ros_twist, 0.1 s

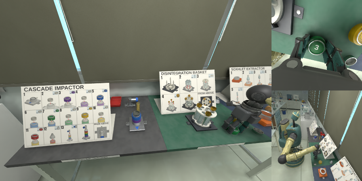R 553 -495 21, 0 0 -100, 23 -97 0, 53. Base. Camera 140 12 471, 85 12 -51, 14 -99 0

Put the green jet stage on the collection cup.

twist: {linear: {x: 0.000, y: 0.000, z: 0.000}, angular: {x: 0.00, y: 0.00, z: 0.00}}
gripper: {position: 0.048}
cmd_vel: {linear: {x: 0.000, y: 0.000}, angular: {z: 0.00}}
